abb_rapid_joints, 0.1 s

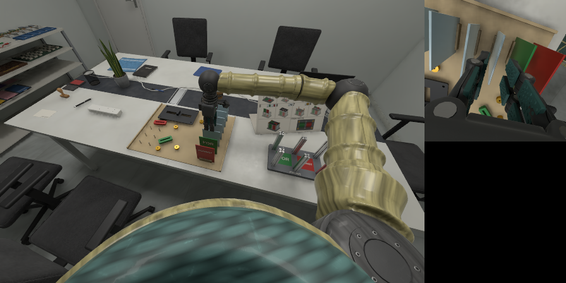R joints 87 48 91 116 -92 -90 9, 655 -152 174, -1 0 -100, -86 51 1, 28. Torso joints 626. Base. Head -15 51. Camera 124 -20 719, 61 -16 -78, -26 -97 0
MoveAbsJ [87.0,48.0,91.4,116.2,-91.8,-90.3,8.6], vmax, fine, tool0;
g_MoveTo 28.4;
Set_torso [626.3];
Set_base [0.0,0.0,0.0];
Set_head [-14.9,51.0];

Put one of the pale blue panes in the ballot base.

MoveAbsJ [87.4,48.1,91.7,116.3,-91.3,-90.6,8.5], vmax, fine, tool0;
Set_torso [618.6];
Set_base [-0.1,0.0,0.0];
Set_head [-14.8,51.0];
